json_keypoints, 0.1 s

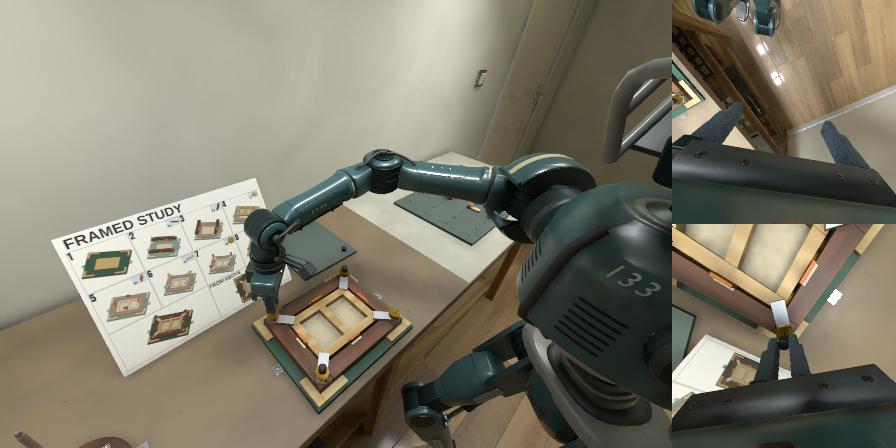R 578 -155 893, 0 -1 -100, 8 100 -1, 15. L 348 290 1056, 0 0 -100, 0 100 0, 110. Base. Camera 482 296 1432, -6 -82 -57, -100 3 6
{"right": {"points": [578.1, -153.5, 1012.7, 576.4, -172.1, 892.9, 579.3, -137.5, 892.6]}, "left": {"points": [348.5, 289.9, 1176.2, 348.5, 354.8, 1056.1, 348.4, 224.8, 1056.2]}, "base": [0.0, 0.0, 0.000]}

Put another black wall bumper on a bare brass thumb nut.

{"right": {"points": [579.3, -153.8, 1007.3, 577.8, -167.1, 887.3, 580.0, -140.2, 887.3]}, "base": [0.1, 0.0, 0.000]}
